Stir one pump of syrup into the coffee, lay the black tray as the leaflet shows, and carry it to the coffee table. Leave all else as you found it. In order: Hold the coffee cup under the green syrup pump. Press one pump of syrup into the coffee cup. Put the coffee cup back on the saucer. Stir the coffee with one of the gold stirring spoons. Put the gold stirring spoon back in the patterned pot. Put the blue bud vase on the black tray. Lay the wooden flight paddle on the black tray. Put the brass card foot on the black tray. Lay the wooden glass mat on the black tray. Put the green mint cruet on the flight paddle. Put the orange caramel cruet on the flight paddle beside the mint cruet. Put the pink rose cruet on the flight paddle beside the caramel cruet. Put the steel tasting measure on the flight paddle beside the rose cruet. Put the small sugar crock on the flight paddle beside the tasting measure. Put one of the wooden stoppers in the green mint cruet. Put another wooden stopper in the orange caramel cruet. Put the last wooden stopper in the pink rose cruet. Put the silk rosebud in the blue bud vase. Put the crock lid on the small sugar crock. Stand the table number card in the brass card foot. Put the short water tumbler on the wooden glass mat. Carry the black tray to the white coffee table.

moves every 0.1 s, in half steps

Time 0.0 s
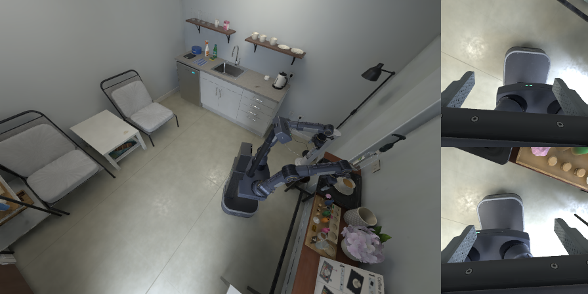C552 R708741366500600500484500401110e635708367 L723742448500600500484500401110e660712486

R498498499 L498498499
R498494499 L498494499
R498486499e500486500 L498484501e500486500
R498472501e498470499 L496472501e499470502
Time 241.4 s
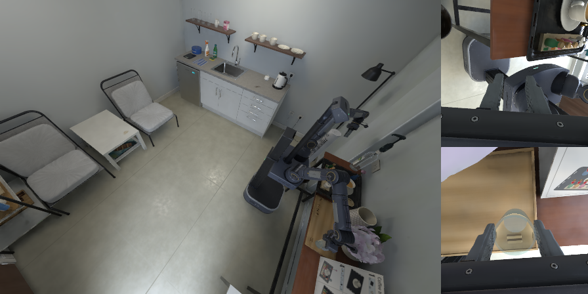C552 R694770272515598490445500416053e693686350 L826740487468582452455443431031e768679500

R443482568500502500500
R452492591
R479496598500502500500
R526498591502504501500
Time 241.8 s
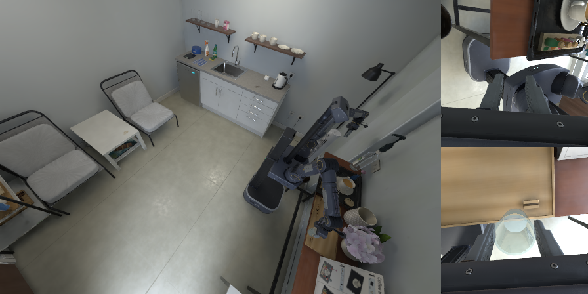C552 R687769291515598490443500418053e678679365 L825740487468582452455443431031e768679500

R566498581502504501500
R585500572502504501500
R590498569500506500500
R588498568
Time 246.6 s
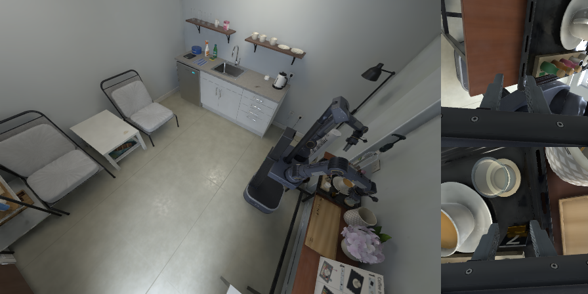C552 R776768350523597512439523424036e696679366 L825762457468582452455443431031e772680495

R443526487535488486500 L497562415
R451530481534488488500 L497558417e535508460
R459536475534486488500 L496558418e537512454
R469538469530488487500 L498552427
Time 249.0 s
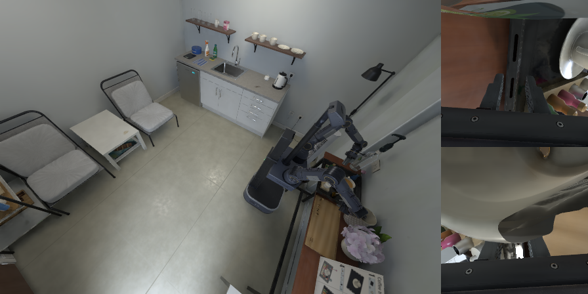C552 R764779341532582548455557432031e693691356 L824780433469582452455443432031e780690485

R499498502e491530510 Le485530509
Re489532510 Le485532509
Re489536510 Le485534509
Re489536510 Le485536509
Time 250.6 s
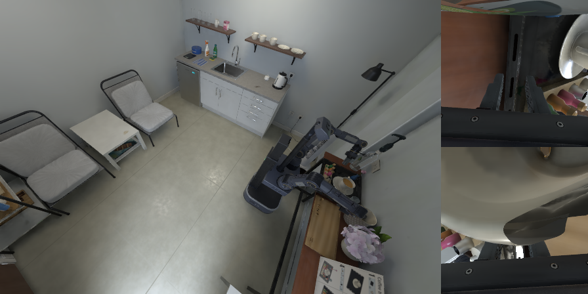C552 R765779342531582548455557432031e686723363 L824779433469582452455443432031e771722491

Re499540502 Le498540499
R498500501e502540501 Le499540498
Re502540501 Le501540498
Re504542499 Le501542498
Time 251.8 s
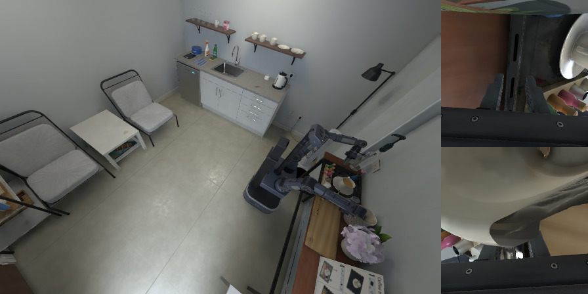C552 R764780342531582548455557432031e686742363 L824780433468582452455442432031e771741490

hold
hold
hold
R503508505 L497508495
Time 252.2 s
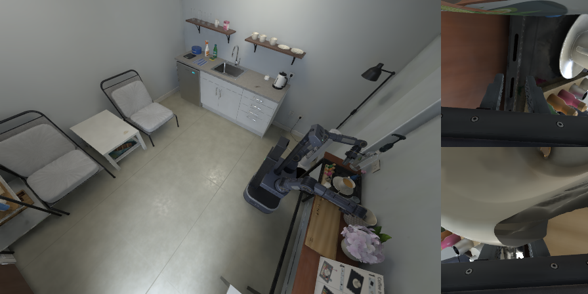C552 R765780342531582548455557432031e686742363 L824780433468582452455442432031e771741490

R508516510 L495516488
R509520515 L491522485
R508522517 L489522487
R507518514507500496500 L490518489493500504500
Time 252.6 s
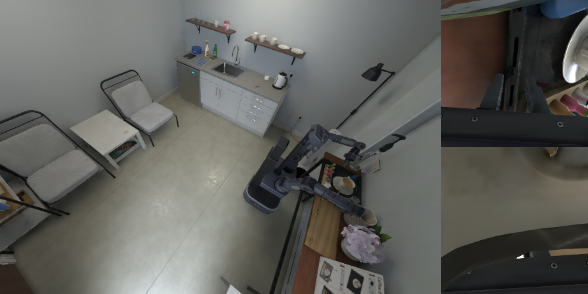C552 R767784344531582548455557432031e686742363 L823784430468582452455442432031e770741490

R505514512515500489500 L490514489485500509500
R504508509522500485500 L492508492478500513500
R502502509525500482500 L493502494473500518500
R502500507525500482500 L495500495473500518500
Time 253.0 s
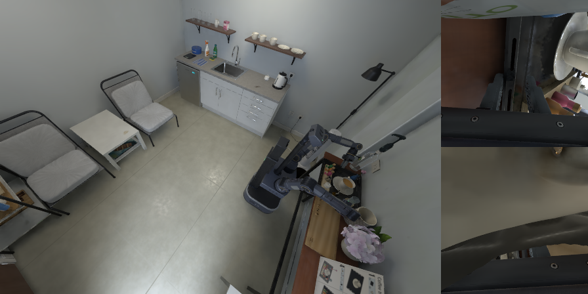C552 R768786346540568561462573443031e685742362 L822786428460568439463427443031e771741491

R502500507522500485500 L495500495478500515500
R501498504515500491500 L496498499485498509500
hold
hold
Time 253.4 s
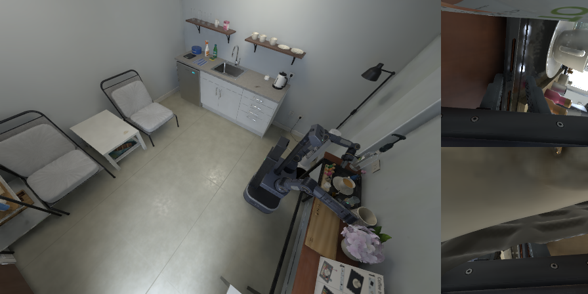C552 R768786347544560567467580450031e686743361 L821786428457560433467420450031e773742491

hold
hold
hold
hold
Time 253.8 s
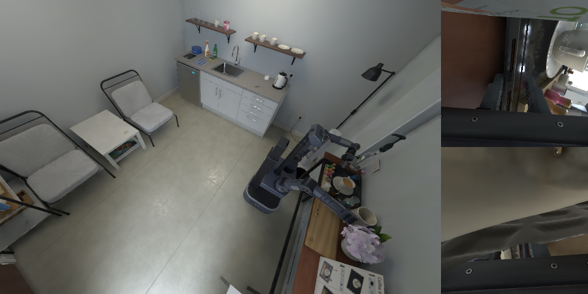C552 R768786347544561567467580450031e686743361 L821786428457560433467420449031e773742491

L499500502500502500500
hold
hold
hold
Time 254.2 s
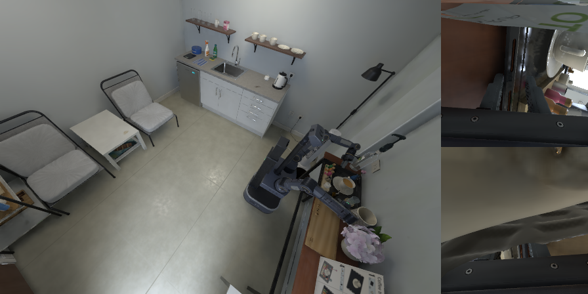C552 R768786347543561567467580450031e686743361 L821786428456560433467420450031e773742491

R499500504 L496500499
R500500506500500500493 L495500497500500500493
hold
R501498504 L498500499500500500493
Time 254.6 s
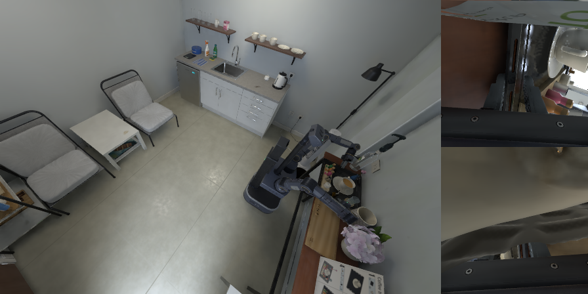C552 R768786347543561566466579449031e686743361 L821787428456561434467420449024e773742491

L497494497498500499493
R502494507501500498493
L493490494498500501493
R502490509502500499493
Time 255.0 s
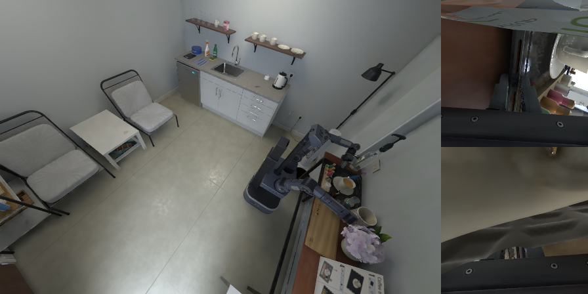C552 R768787346543562566466579449018e686743361 L822787428457561434467421448016e773742491

L491490494498500501494
R503490511503500497493
L491490494498500501494
hold
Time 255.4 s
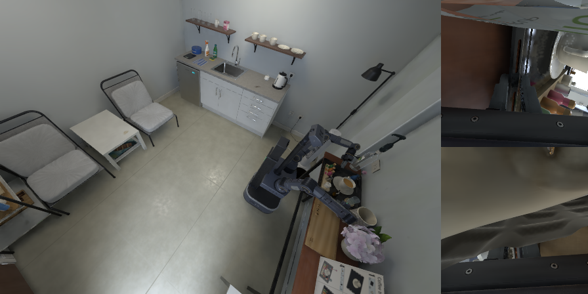C552 R768787346543561566466579449016e686743361 L822787428457561434467421448016e773742491

hold
R503488511501498498494
R505484514 L490486489
R506476516 L489478487
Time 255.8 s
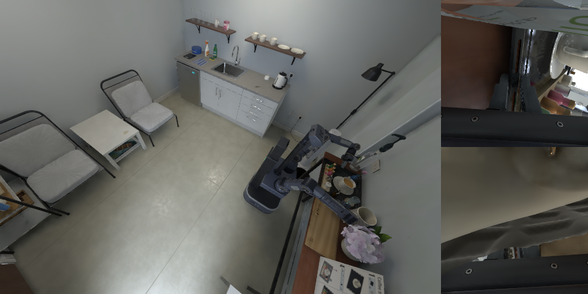C552 R768786346543562566465579449016e686743361 L822787428457561434468421448016e773742491

R506464516 L487466486496502499500
R508456518 L487456486
R508454518 L487454486
R508460518 L487460486
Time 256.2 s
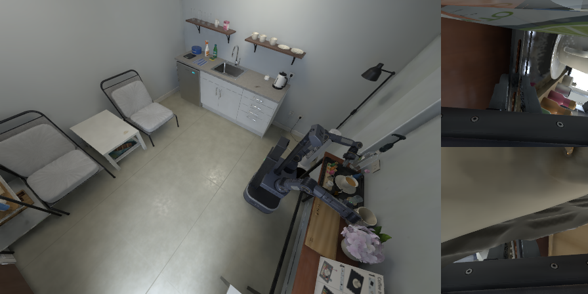C552 R768780346543562565465578449016e685742362 L822780428457562434467421448016e772742491

R506472518 L485472486
R506482518 L485482486
hold
hold
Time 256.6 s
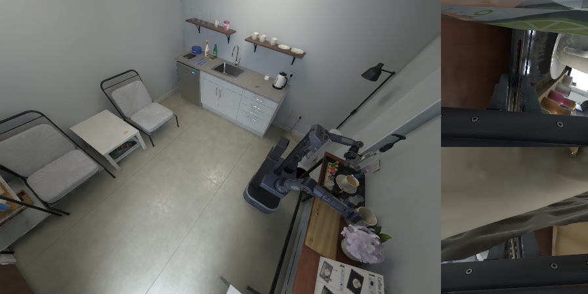C552 R768778346543562565465578449016e685742362 L822778428457562434467421448016e772742492

hold
hold
hold
hold
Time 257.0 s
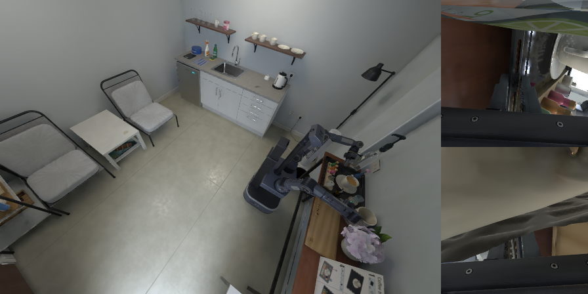C552 R768778346543562565465578449016e685742362 L822778428457562434467421448016e772742492

hold
hold
hold
hold
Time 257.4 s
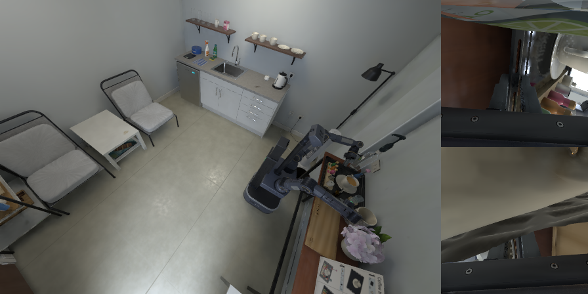C552 R768778346543562565465578449016e685742362 L822779428457562434467421448016e772742492

hold
hold
hold
hold
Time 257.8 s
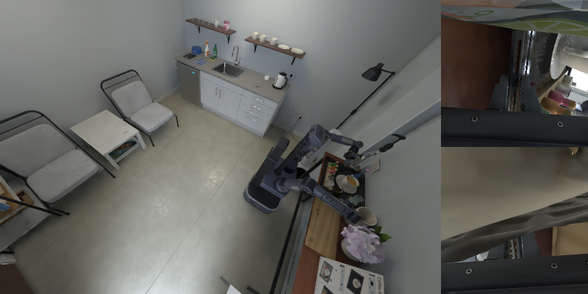C552 R768778346543562565465578449016e685742362 L822779428457562434467421448016e772742492

hold
B495500500
B487500500
B477500500
